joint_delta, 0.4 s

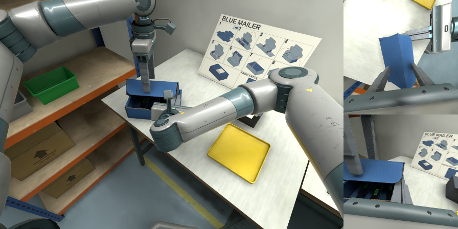R joints 83 4 -107 122 14 -112 115, 603 63 91, 93 1 -37, -1 -100 -4, 2. L joints 97 34 -86 96 100 -99 -24, 610 171 152, -6 0 -100, -100 -4 6, 76. Torso joints 603. Base. Head 9 48. Camera 133 13 526, 66 10 -75, 15 -99 0

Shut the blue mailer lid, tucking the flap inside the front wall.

R500497506517509481505512 L495516489548444541523460 B500500500 E500501
